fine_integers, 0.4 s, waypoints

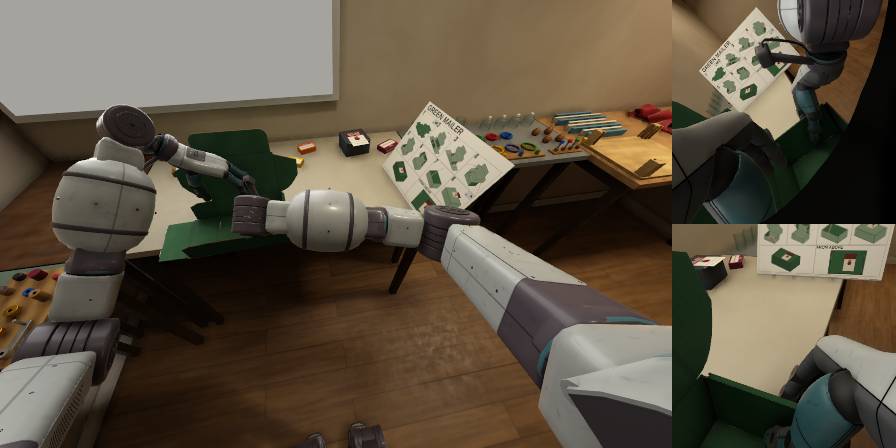R 683 64 44, 49 28 -82, 14 -96 -24, 17, tips 26 35 153, 29 72 154, 6 73 153. L 728 230 160, 17 2 -98, -7 100 1, 80, tips 21 -7 154, 30 -108 154, 6 -108 154. Base. Head -10 50. Camera 176 -13 617, 63 -11 -77, -17 -98 0
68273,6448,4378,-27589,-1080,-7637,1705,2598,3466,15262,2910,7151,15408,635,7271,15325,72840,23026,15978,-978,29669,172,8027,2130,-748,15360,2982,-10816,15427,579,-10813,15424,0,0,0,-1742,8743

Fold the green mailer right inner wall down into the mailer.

68330,6493,4326,-27554,-1064,-7644,221,2741,6149,14366,2895,5345,14698,655,6671,15081,73262,20534,15447,-849,29672,161,7988,2145,-750,15365,2976,-10768,15406,581,-10834,15427,2,-9,-1,-1737,8743
